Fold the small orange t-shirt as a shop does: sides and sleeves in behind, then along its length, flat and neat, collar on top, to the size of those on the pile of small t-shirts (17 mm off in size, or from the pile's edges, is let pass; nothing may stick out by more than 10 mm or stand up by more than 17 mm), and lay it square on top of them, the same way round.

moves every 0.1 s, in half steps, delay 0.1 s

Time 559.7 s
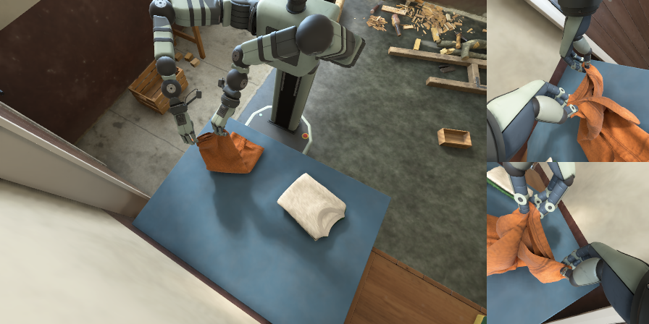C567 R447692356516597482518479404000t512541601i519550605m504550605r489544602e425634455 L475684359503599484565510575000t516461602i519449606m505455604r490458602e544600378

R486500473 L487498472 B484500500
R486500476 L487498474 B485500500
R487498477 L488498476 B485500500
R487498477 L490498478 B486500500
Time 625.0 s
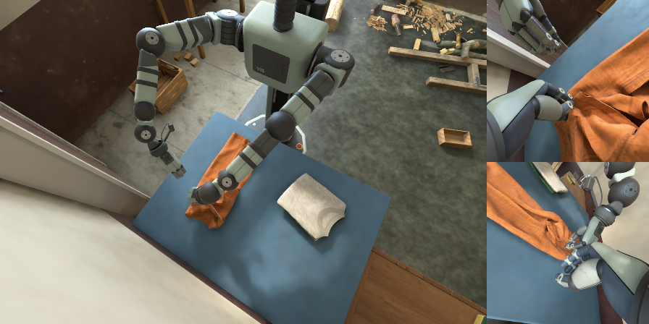C567 R433704328504600495565494424012t513527604i518552605m503551605r489552602e422629412 L454715302516599496596484476000t516451598i519447607m504462602r490460602e525646340

L492500499500488500500
L492498499501490502500
L492498499500490503500
L493498501500488503500
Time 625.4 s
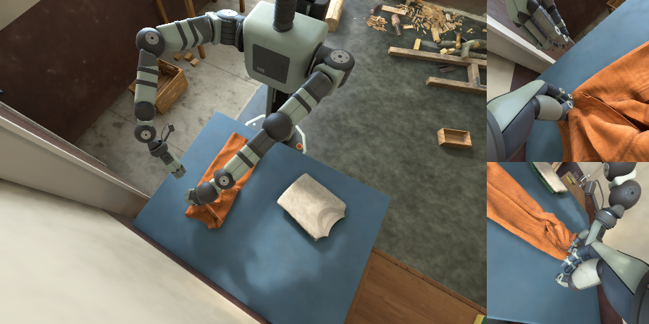C567 R433704328504600495565494424012t513527604i518552605m503551605r489552602e422629412 L451715301515599498597485484000t516451598i519447607m504462602r490460602e523651342

R504498502 L496498501498488501500
L498498501498488501500
L500498500500490503500
hold
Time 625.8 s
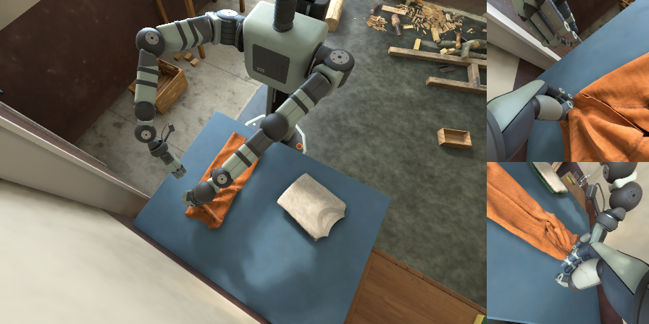C567 R433704328504600495565494424012t513527604i518552605m503551605r489552602e422629412 L449716300514599499599486492000t516451598i519447607m504462602r490460602e521653344

L507498505500498500500
hold
hold
L507498505
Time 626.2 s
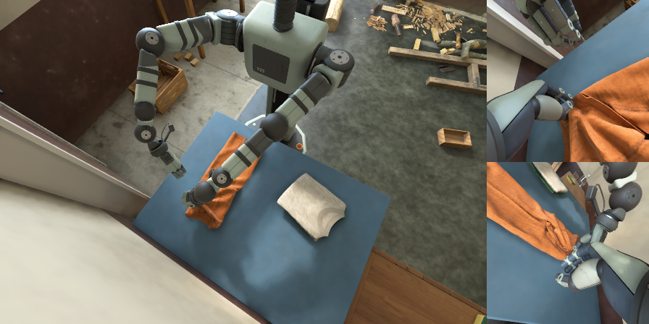C567 R433704328504600495565494424012t513527604i518552605m503551605r489552602e422629412 L448716299514599499599486494000t516451598i519447607m504462602r490460602e521653344

hold
L508500507
L512500508500504503500
L516500510500506503500
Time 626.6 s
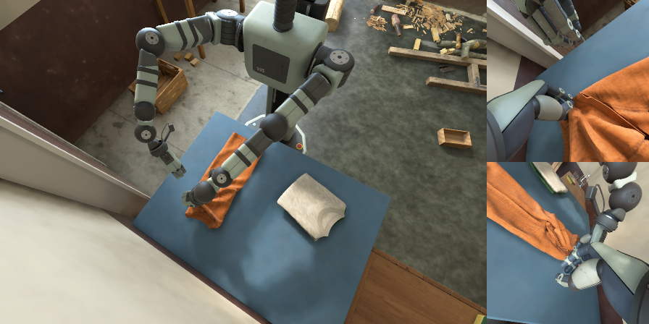C567 R433704328504600495565494424012t513527604i518552605m503551605r489552602e422629412 L448716299514599499599486494000t516451598i519447607m504462602r490460602e521653344

L518500513501506504500
L518500516501506504500
L516500513501506504500
L510500510500506503500t501483488i497526488m500503498
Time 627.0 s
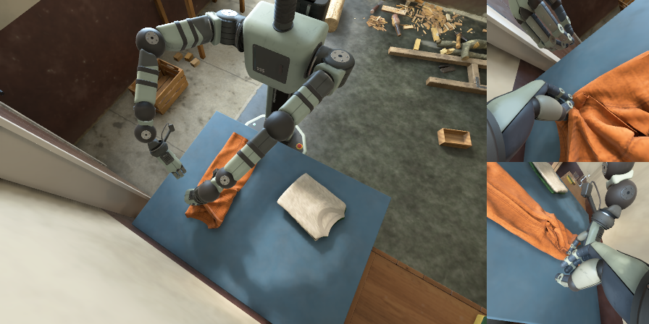C567 R433704328504600495565494424012t513527604i518552605m503551605r489552602e422629412 L451716301511599499599489490000t516451598i519447607m504462602r490460602e525645340

L505500506500504503500t499496498i498520493m500498501r500496500
L503496503500502503500t497512505i498509497m500492503r500493500
L503498503501502504500t496520506i498503498m500488503r500491500
L501498504t496520506i499506498m500491503r500494500
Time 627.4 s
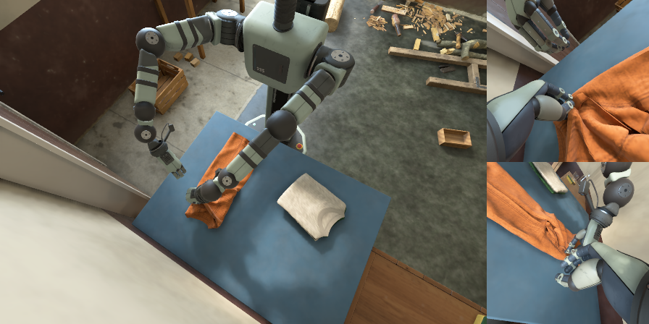C567 R433704328504600495565494424012t513527604i518552605m503551605r489552602e422629412 L451717302509600499599491487000t516452599i519447607m504460603r490457602e526643340

L499498506t496523505i499502498m500489502r500494500
L499498506501502504500t498509502i500500499m500496501r500497500
L499498506t500505500i500495500m500496500r500495500
L501498504501502504500t501499499i500497500m500500499r500498500
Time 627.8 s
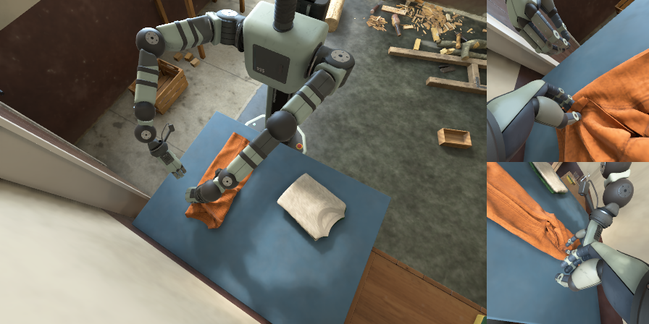C567 R433704328504600495565494424012t513527604i518552605m503551605r489552602e422629412 L450717303507600499599493486014t512476605i517451605m503447606r490449602e526644339

L499496506t501502499i500494500m500496499r500495500
L501496504500502503500t500501500i500498501m500498500r500498500
L501498504500502503500t500504500i500495500m500495500r500495500
L503494503501502504500i500496500r500496500
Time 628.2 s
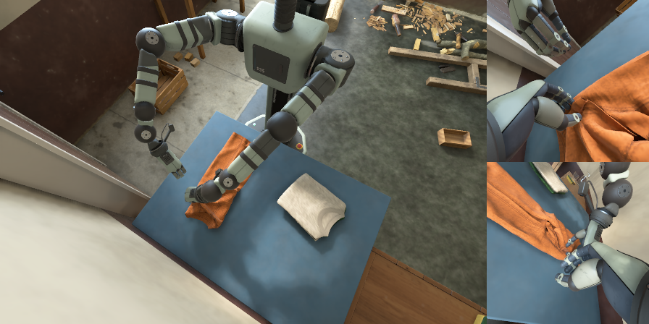C567 R433704328504600495565494424012t513527604i518552605m503551605r489552602e422629412 L449716303505600499599495484019t513476604i518445605m503445605r490445602e526644339

L507488502501502504500t500503500
L508476501501502504500
L510468502500504503500
L511462504500504503500
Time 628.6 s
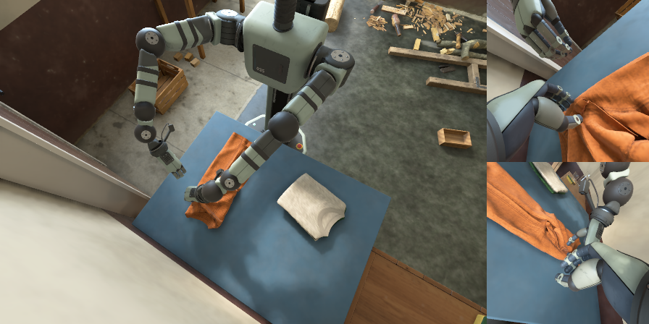C567 R433704328504600495565494424012t513527604i518552605m503551605r489552602e422629412 L449714303502600500599498483025t512480605i518441605m503442605r490441602e527643338

L514464504500504503500
L517468502501504504500i500501500
L526474500501506502500
L540476496500506500500t500499500m500501500r500501500
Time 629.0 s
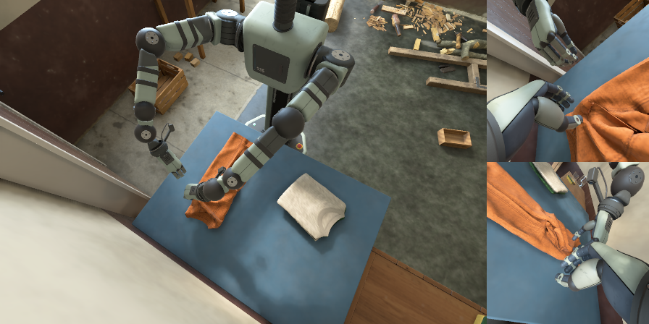C567 R433704328504600495565494424012t513527604i518552605m503551605r489552602e422629412 L451707303500600500598500480026t512480605i518441605m503441605r490441602e530636337

L556478493500508500500e539468481
L569478490500508500500t500498500m500499500e549466478
L578480488500508500500t501494499i500503500m500501500r500501500
L584480486500508500500t500499500i500501500
